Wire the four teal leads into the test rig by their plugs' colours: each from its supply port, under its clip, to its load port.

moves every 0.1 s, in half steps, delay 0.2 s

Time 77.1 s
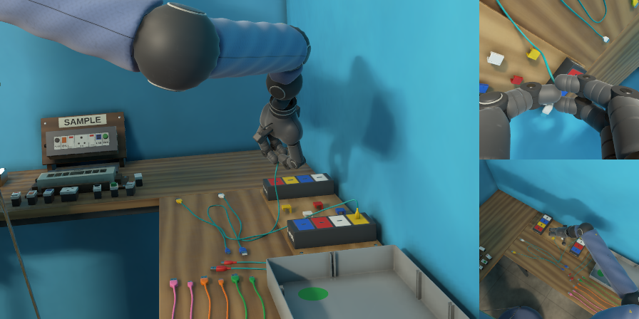C514 R522592631497576565444445562000t500491659i515504660m485504660e475512479

R541502436527552562500
R540502437528548567500
R541500439528544569500
R542500438528542571500
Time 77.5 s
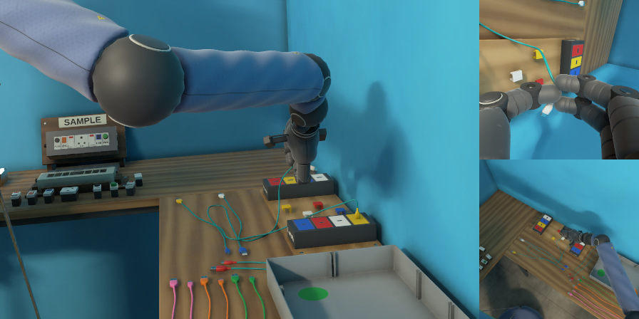C514 R531592618496560580501420560000t500491659i515504660m485504660e463521467

R541500439526538572500
R539500440526532572500
R536498443526528572500
R532498452523522562500
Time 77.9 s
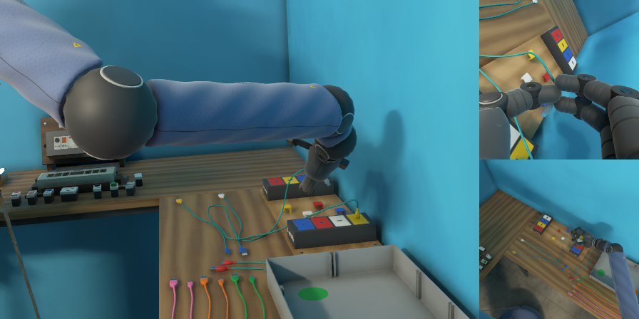C514 R540592604496541591558427536000t500491659i515504660m485504660e455530462

R520498469516514544500
R511496486508506525500e505506513
R503496496503502510500e505498506
R498496501
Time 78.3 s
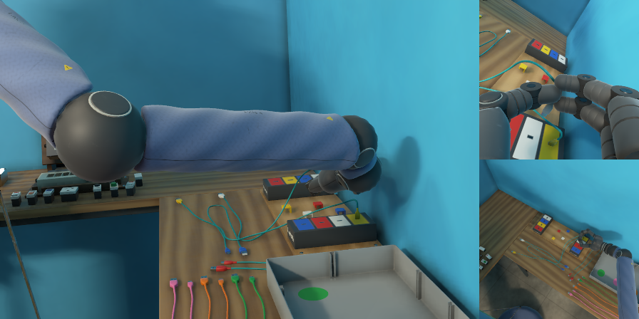C514 R548591594496525597589457515000t500491659i515504660m485504660e451538464

hold
hold
hold
R497522490511500495500
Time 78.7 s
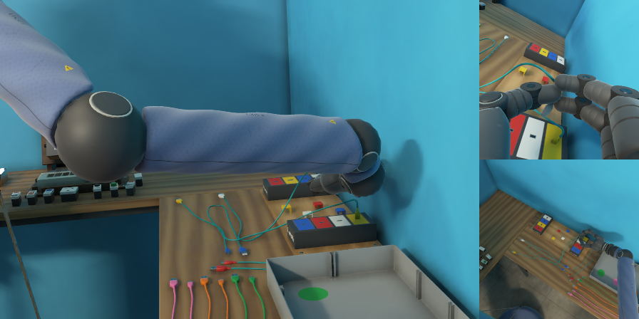C514 R548591593496523597591460514000t500491659i515504660m485504660e451538464

R497548481522498491500
R497558481522498491500
R498546492519498493500
R499532503
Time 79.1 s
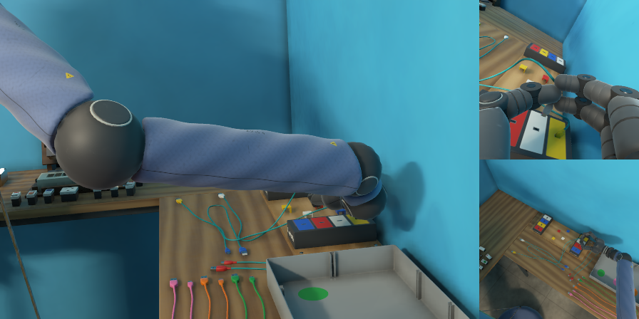C514 R548596591495516599589457511000t500491659i515504660m485504660e450541466

R498520514504500498500
R500506513
R498502505
R498498501
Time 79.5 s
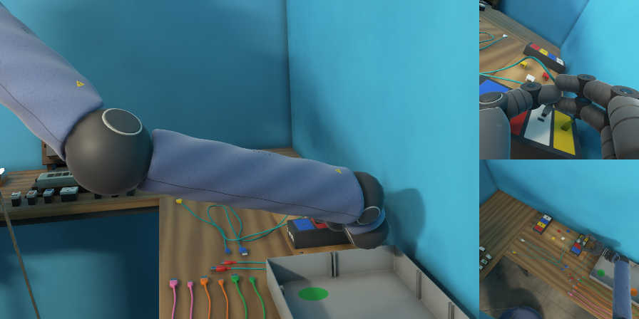C514 R548605591495507600588453508000t500491659i515504660m485504660e452544472

hold
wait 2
R497498499
R495500496
hold
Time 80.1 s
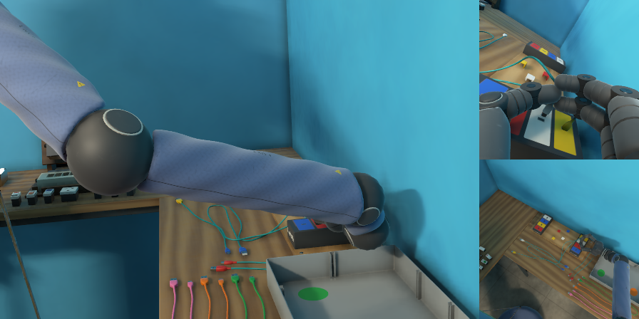C514 R549605591495507600588453508000t500491659i515504660m485504660e452545473

R497498499
R498498501
hold
hold
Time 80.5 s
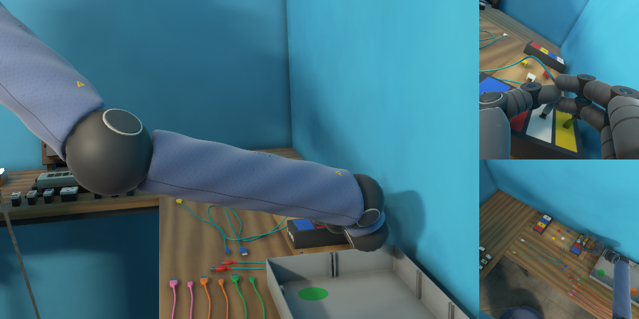C514 R549605591495507600588453508000t500491659i515504660m485504660e452545473

hold
hold
hold
R496494502
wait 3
R497498499
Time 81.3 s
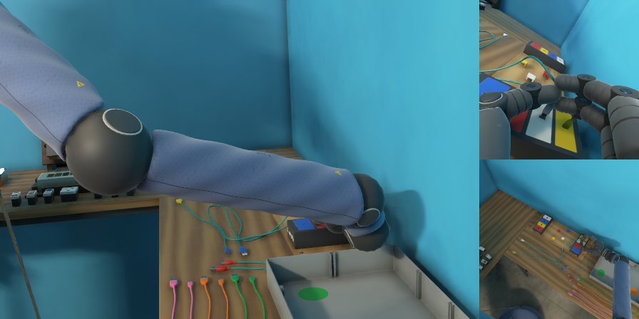C514 R549605591495507600588453508000t500491659i515504660m485504660e452545473

R497500499
hold
R496500502
R496502502
R496502502
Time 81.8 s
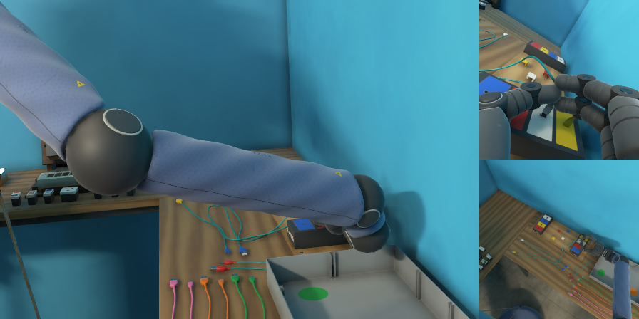C514 R549606590495507600588453508000t500491659i515504660m485504660e452545473

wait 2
Rt500511492i500491494m500490494
Rt500512492i500490494
R497502499491500500500
R497506499482500500500
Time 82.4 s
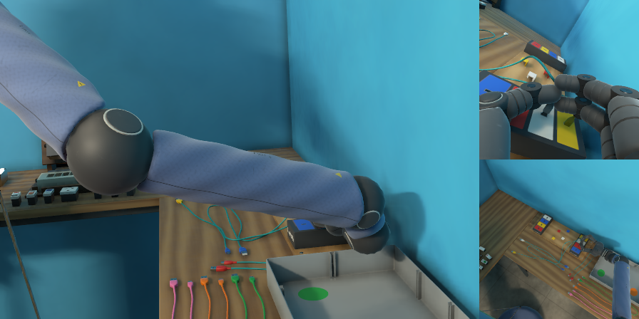C514 R549606590495507600588453508000t500491659i515503660m485504660e452545473

R496508497479500499500t500510493i500492495m500491495
R495514498484500499500t500507495i500494496m500493496
R493522499488500499500i500494497
R491528500i500494496
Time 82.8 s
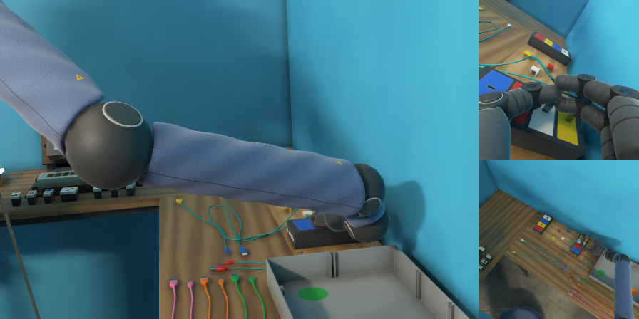C514 R549607590495518598587453513000t500492659i515503660m485505660e453542471

R490532498t500507495i500493496
R491532500t500507495m500491496
R493524504t500506496i500493496m500489494
R493524504t500507496m500488494
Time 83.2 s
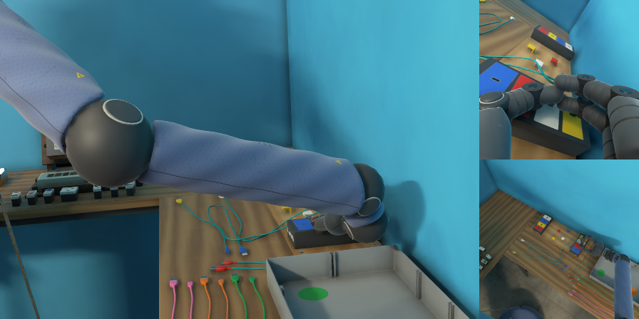C514 R549610590495521598587453514000t500494657i515503660m485508662e453541471

R491524505
R487524502t500507495i500492495m500487493
R487524497
R490524494t500508495i500491495m500486493
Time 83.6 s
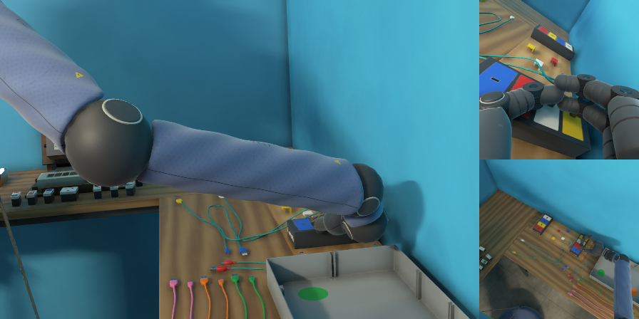C514 R548610590496521598587452514000t500494658i515504660m485508662e453542471

R493524495
R496524497t500509494i500490495m500484492
R496524500
R494524501
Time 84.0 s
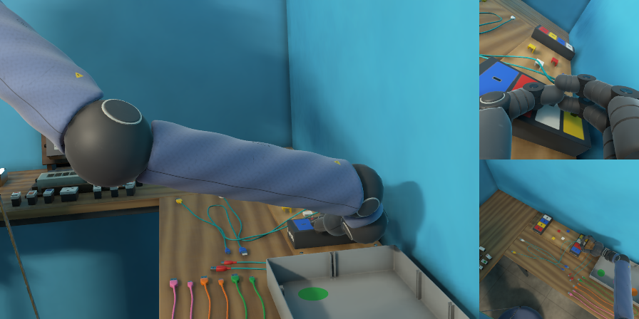C514 R548610590496521598587452514000t500494658i515504660m485509663e453542471

R492524502
hold
hold
R493516499
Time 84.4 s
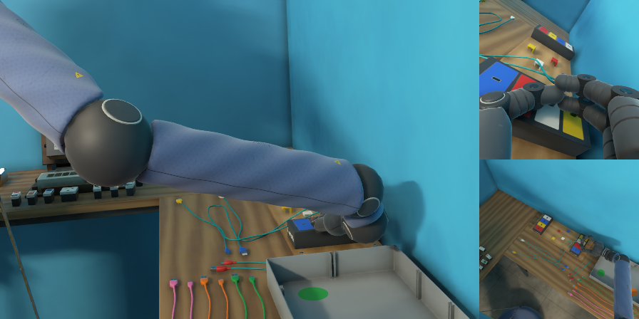C514 R548610590496521598587452514000t500495658i515504660m485509663e453542471

R493508499
R492500502t500507495i500491495m500486492
R492494502
Rt500508494i500491495m500486492
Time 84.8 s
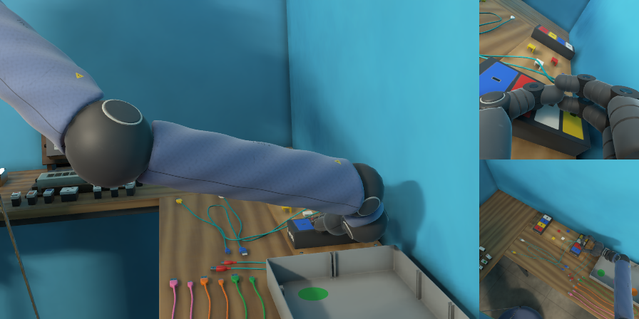C514 R548610590496521598587453514000t500494658i515504660m485509663e453542471

R489494501t500509493i500490494
Rm500486491
R492496502t500510493m500485491
hold
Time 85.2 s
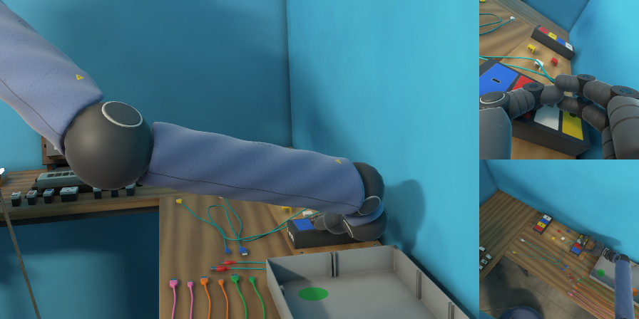C514 R548610589496522598587453514000t500494658i515503660m485508663e452542470

Rm500486491
Rt500504495i500496496m500492493
Rt500494499i500507499m500502496
Rt500487500i500514500m500510497
Rt500486502i500516501m500511498
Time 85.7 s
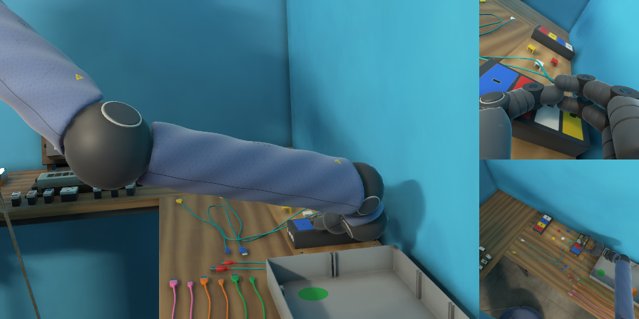C514 R548610590496522598587453514000t500494657i515503660m485508662e452542470

Rt500486504i500518503
Rt500495501i500507501m500504500
Rt500499500i500501500
Rt500501500i500498500
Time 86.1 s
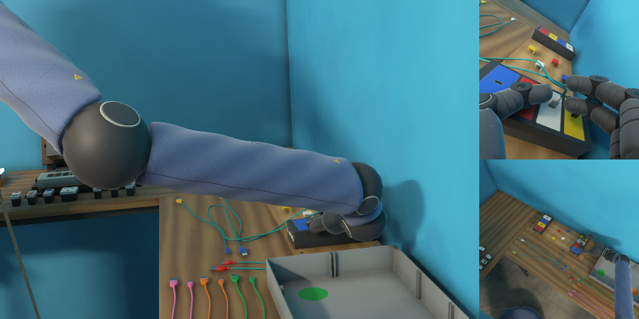C514 R548610589495522598587454514017t500479659i515519660m485518660e452542470

Rt500501500
Rt500501500
R496496497
R498494492
R500488482
R500480473
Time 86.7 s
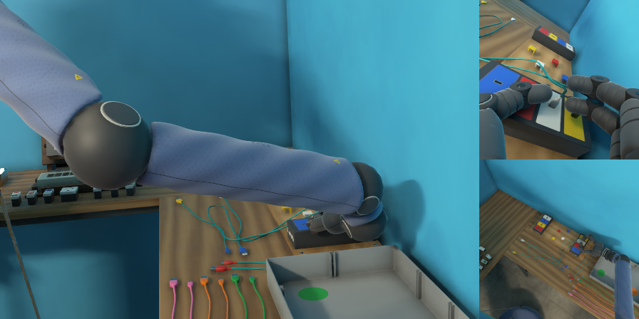C514 R548610589495522598587454514016t500480659i515518660m485519660e452542470

R498468470e502476479
R497456472499498498500
R495446489494496485500
R487444514488492468500
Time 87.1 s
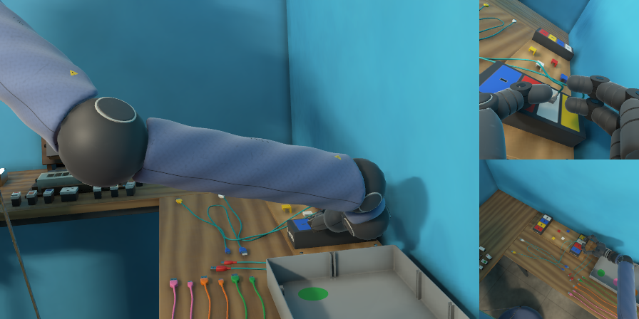C514 R548606584495522598588454514016t500480659i515518660m485519660e451539466

R465446554477482447500
R445456589470474432500
R430472610466468425500
R428488613466464425500
